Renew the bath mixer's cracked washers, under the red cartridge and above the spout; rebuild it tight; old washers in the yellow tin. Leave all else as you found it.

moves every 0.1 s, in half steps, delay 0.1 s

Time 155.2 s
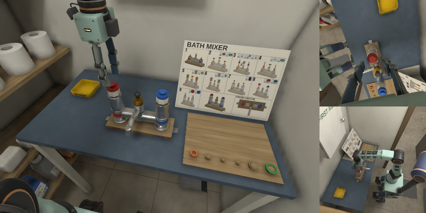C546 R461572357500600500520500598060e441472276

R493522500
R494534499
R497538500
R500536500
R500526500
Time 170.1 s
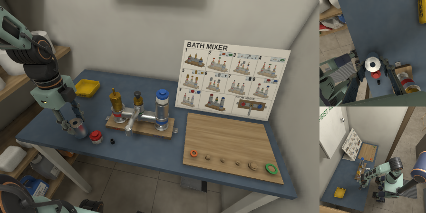C546 R423616338500600500520500598049e426477283

hold
R500504500
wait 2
R500502500502500499511
R500500500
R500498500
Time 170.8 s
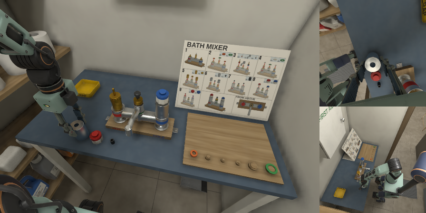C546 R423617338500600500520500598059e425477283

R500494500
R500478500
R501456502500502500500
R507430503500508500500
R516414506498518501500
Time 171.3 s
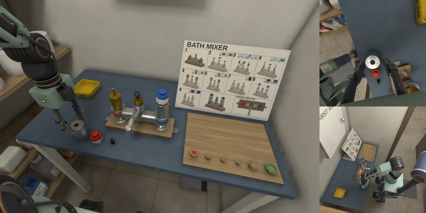C546 R424608338500600501523499597060e430474277

R533410516498530501500
R547414526499542498500
R559418532499552498500
R567428534499558498500
R576436539500560500500
